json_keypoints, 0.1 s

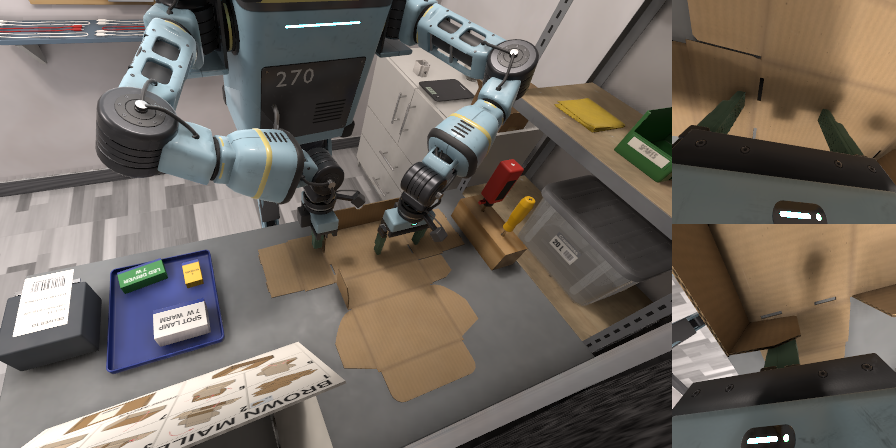R 380 -105 34, 9 0 -100, 99 -10 9, 0. L 446 90 15, 0 0 -100, -9 -100 0, 100. Base. Camera 793 -343 673, -53 37 -76, 44 89 12
{"right": {"points": [369.0, -104.3, 153.2, 369.7, -103.7, 32.8, 389.5, -105.7, 34.5]}, "left": {"points": [445.9, 89.8, 134.7, 440.9, 29.9, 14.8, 451.6, 149.4, 14.7]}, "base": [0.0, 0.0, 0.000]}

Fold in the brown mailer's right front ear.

{"right": {"points": [386.2, -71.6, 150.1, 372.8, -69.8, 30.4, 392.8, -71.8, 29.8]}, "left": {"points": [444.5, 91.2, 118.8, 437.2, 31.0, -0.9, 449.7, 150.4, -1.5]}, "base": [0.2, 0.1, 0.000]}
